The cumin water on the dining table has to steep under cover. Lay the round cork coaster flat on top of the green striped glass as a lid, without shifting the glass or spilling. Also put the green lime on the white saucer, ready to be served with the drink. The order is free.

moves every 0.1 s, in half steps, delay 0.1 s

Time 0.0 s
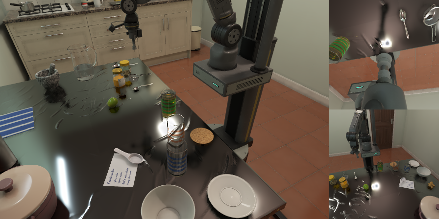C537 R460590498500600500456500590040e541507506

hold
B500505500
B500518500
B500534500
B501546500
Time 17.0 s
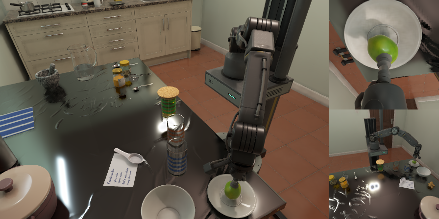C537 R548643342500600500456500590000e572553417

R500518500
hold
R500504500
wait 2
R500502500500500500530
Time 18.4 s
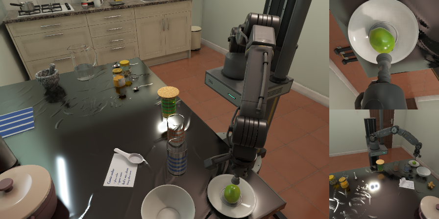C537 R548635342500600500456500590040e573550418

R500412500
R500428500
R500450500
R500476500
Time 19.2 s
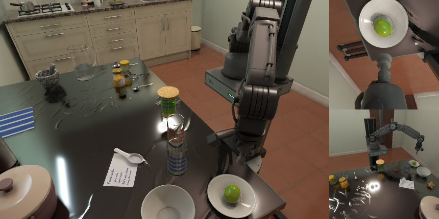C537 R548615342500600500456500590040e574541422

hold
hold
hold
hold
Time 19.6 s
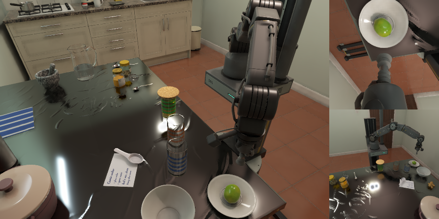C537 R548615342500600500456500590040e574541422

hold
hold
hold
hold
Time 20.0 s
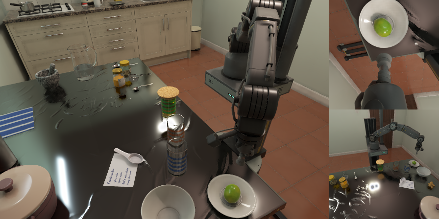C537 R548615342500600500456500590040e574541422

done
